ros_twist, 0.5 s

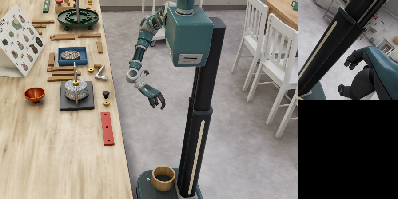R 102 -124 827, -29 26 -92, -67 63 39, 45, tips 15 17 124, 24 76 125, 6 77 125, -10 40 66, -21 39 60. Base. Camera 440 1370 1959, -15 -80 -58, -99 15 6

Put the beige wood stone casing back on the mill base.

twist: {linear: {x: 0.000, y: 0.000, z: -0.065}, angular: {x: 0.00, y: 0.00, z: 0.00}}
gripper: {position: 0.045}
thumb: {thumb_x: 0.000, thumb_y: 0.000, thumb_z: 0.000}
index: {index_x: 0.000, index_y: 0.000, index_z: 0.000}
middle: {middle_x: 0.000, middle_y: 0.000, middle_z: 0.000}
ring: {ring_x: 0.000, ring_y: 0.000, ring_z: 0.000}
little: {little_x: 0.000, little_y: 0.000, little_z: 0.000}
cmd_vel: {linear: {x: 0.000, y: 0.000}, angular: {z: 0.000}}
